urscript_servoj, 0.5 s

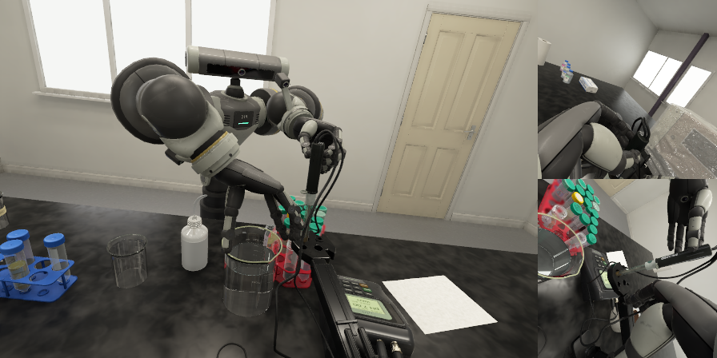R joints -58 138 62 34 147 -71 -99, 749 -404 260, 41 -11 -91, 26 97 0, 80, tips 13 -8 104, 17 83 106, 3 86 106, -10 86 102, -24 85 87. L joints 111 -16 -84 51 27 -52 147, 739 -291 365, 51 -81 -30, -85 -52 -3, 11, tips 12 -28 104, 17 -52 105, 4 -51 104, -11 -47 102, -23 -49 92. Torso joints 236. Camera 974 -623 475, -66 66 -37, 67 73 10
servoj([-1.0063, 2.4084, 1.0889, 0.5981, 2.5690, -1.2392, -1.7304]) # right
rq_move(1) # right
set_thumb([0.013, -0.008, 0.104]) # right
set_index([0.017, 0.083, 0.106]) # right
set_middle([0.003, 0.086, 0.106]) # right
set_ring([-0.010, 0.086, 0.102]) # right
set_little([-0.024, 0.085, 0.087]) # right
servoj([1.9325, -0.2828, -1.4729, 0.8824, 0.4786, -0.9007, 2.5709]) # left
rq_move(219) # left
set_thumb([0.012, -0.028, 0.104]) # left
set_index([0.017, -0.052, 0.105]) # left
set_middle([0.004, -0.051, 0.104]) # left
set_ring([-0.011, -0.047, 0.102]) # left
set_little([-0.023, -0.049, 0.092]) # left
set_torso([0.236])

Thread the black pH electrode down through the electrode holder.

servoj([-1.0071, 2.4090, 1.0891, 0.5967, 2.5693, -1.2395, -1.7308]) # right
rq_move(0) # right
set_thumb([0.013, -0.009, 0.104]) # right
set_index([0.018, 0.086, 0.105]) # right
set_middle([0.003, 0.087, 0.105]) # right
set_ring([-0.010, 0.087, 0.102]) # right
set_little([-0.023, 0.086, 0.087]) # right
servoj([1.9264, -0.2838, -1.4745, 0.8863, 0.4703, -0.9024, 2.5779]) # left
rq_move(254) # left
set_thumb([0.014, -0.043, 0.099]) # left
set_index([0.017, -0.042, 0.101]) # left
set_middle([0.003, -0.047, 0.104]) # left
set_ring([-0.010, -0.045, 0.101]) # left
